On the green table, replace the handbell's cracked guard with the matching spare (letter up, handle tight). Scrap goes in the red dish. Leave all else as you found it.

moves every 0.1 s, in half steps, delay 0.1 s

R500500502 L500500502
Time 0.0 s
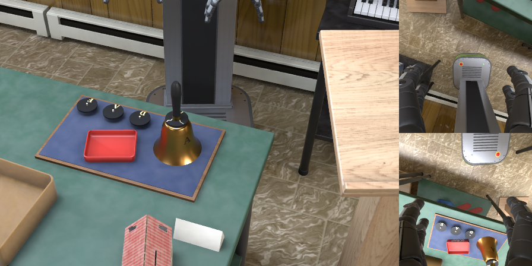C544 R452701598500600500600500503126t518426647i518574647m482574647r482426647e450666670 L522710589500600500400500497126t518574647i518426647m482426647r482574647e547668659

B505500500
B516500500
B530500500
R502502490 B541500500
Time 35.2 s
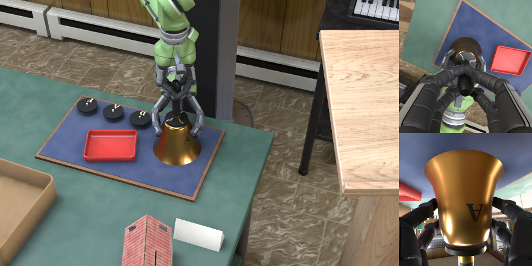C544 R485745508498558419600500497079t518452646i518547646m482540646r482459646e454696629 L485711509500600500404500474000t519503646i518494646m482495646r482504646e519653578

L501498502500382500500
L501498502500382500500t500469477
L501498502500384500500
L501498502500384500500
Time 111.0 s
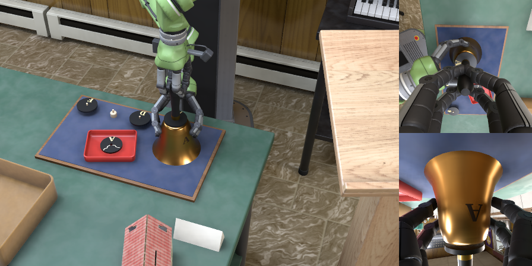C544 R485745509497558418600500497079t519451647i518546646m482540647r482457647e454697629 L484711508500600500458500409000t519503645i518494646m482496646r482505646e519656578

L503496503498616500500
L503496503498616501500
L503496503500616502500
L501496502500616500500
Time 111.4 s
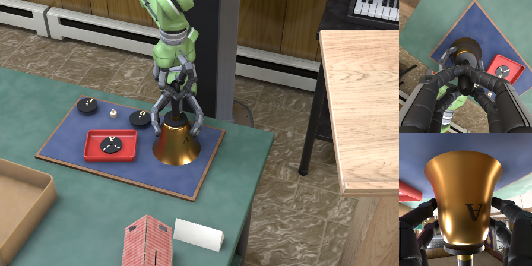C544 R485745509497558418600500497079t519451647i518546646m482540647r482457647e454697629 L484711509500600500405500470000t519503645i518494646m482496646r482505646e519655578

L501496502500618500500e499488498
L501496502500618500500
L503496503500616500500
L503496503500616500500
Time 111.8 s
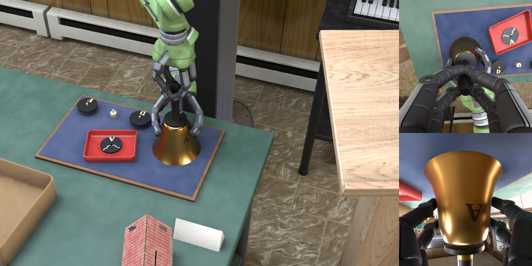C544 R485745509497558418600500497079t519451647i518546646m482540647r482457647e454697629 L484711508500600500414500550000t519503645i518494646m482496646r482505646e519652578

L501496502500592500500
L501496504500548500500
hold
hold
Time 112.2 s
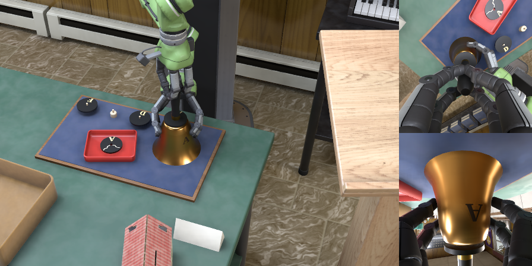C544 R485745509497558418600500497079t519451647i518546646m482540647r482457647e454697629 L484711508500600500450500586000t519503645i518494646m482496646r482505646e519650578

hold
hold
L501494504
Ri501466494m501473494r501531494
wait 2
Lt499474482i500539470m500539469r500461470
L501494502498496500500t499491493i500520487m500519487r500481487
L501494502498488500500t499513500i500493499m500492499r500508499
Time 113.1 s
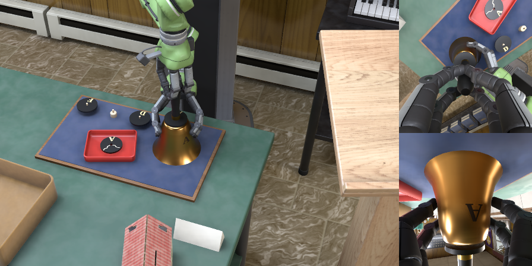C544 R485745509497558418600500497079t519451647i518546646m482540647r482457647e454697629 L484711509500600500449500586000t519503645i518494646m482496646r482505646e519650578

L501494504500474502500t500520502i500483501m500481501r500519501
L501496504500440502500t500518502
L503498505500406500500i500486502m500485502
L501500502502386500500m500494501
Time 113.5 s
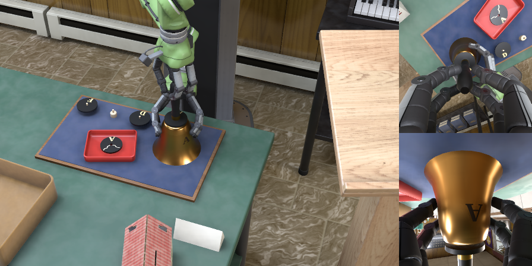C544 R485745509497558418600500497079t519451647i518546646m482540647r482457647e454697629 L484710509499600499432500573021t519520646i518482646m482482646r482518646e519651578

L501500502500380500500m500498500
L501500502500380500500
L501498502500382500500
L501496502500382500500
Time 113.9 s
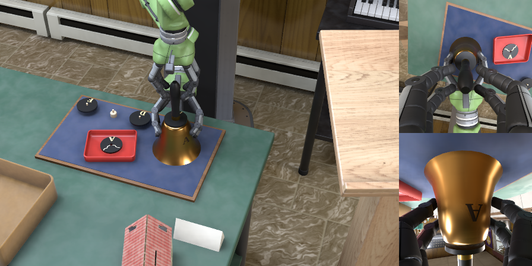C544 R485745508497558418600500497079t519451647i518546646m482540647r482457647e454697629 L484711509500600500400500499031t519524647i518476646m482477647r482523647e519654578

L501498502500380500500
L501500504500380500500
L503500505500382500500
L501498504500382500500
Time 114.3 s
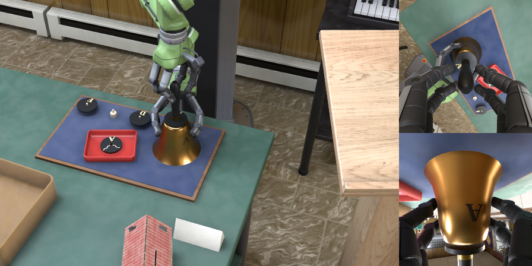C544 R485745508497558418600500497079t519451647i518546646m482540647r482457647e454697629 L484711509500600500435500424031t519524647i518476646m482477647r482523647e519656578

L501496502500380500500
L500496500500380500500
L498498500500380500500
L495496495500382500500
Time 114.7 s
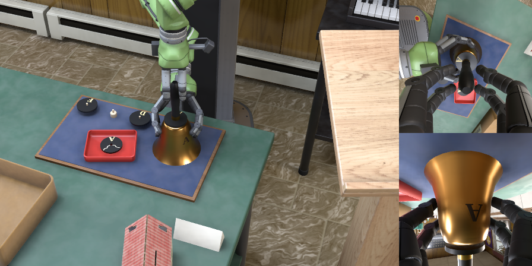C544 R485745508497558418600500497079t519451647i518546646m482540647r482457647e454697629 L484711509500600500514500401031t519524647i518476646m482477647r482523647e518658577

L494494490500382500500
L498492485500380502500
L503494486500380502500
L511496488500380500500
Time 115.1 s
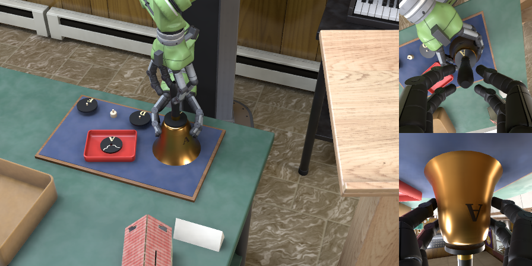C544 R485745508497558418600500497079t519451647i518546646m482540647r482457647e454697629 L483710506500600500583500445031t519524647i518476646m482477647r482523647e517657575

L516496494500388500500
L513498497500428500500
L506498501500472500500
hold
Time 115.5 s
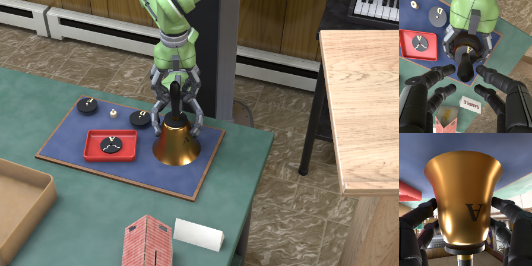C544 R485745508497558418600500497079t519451647i518546646m482540647r482457647e454697629 L485710504500600500599500514031t519524647i518476646m482477647r482523647e518656574

hold
L503498503
hold
Lt500495500i500505500m500505500r500495500
